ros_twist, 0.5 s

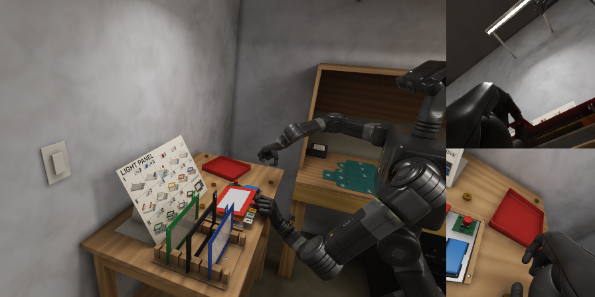R 525 -161 120, 1 0 -100, 97 -25 1, 18, tips 17 24 107, 17 70 107, 6 43 74, -10 41 66, -22 39 59. L 495 90 52, 99 10 7, 8 -11 -99, 0, tips 17 -38 106, 19 -51 108, 6 -45 63, -10 -43 56, -22 -42 51. Base. Camera 217 967 656, 41 -83 -37, -88 -47 6

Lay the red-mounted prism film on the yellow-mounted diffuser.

right_twist: {linear: {x: 0.000, y: 0.000, z: 0.000}, angular: {x: 0.00, y: 0.00, z: 0.00}}
right_gripper: {position: 0.018}
right_thumb: {thumb_x: 0.000, thumb_y: 0.000, thumb_z: 0.000}
right_index: {index_x: 0.000, index_y: 0.000, index_z: 0.000}
right_middle: {middle_x: 0.000, middle_y: 0.000, middle_z: 0.000}
right_ring: {ring_x: 0.000, ring_y: 0.000, ring_z: 0.000}
right_little: {little_x: 0.000, little_y: 0.000, little_z: 0.000}
left_twist: {linear: {x: 0.001, y: 0.001, z: -0.025}, angular: {x: -0.03, y: 0.38, z: 0.00}}
left_gripper: {position: 0.000}
left_thumb: {thumb_x: 0.000, thumb_y: 0.000, thumb_z: 0.000}
left_index: {index_x: 0.000, index_y: 0.000, index_z: -0.002}
left_middle: {middle_x: 0.000, middle_y: 0.000, middle_z: 0.000}
left_ring: {ring_x: 0.000, ring_y: 0.000, ring_z: 0.000}
left_little: {little_x: 0.000, little_y: 0.000, little_z: 0.000}
cmd_vel: {linear: {x: 0.000, y: 0.000}, angular: {z: 0.000}}
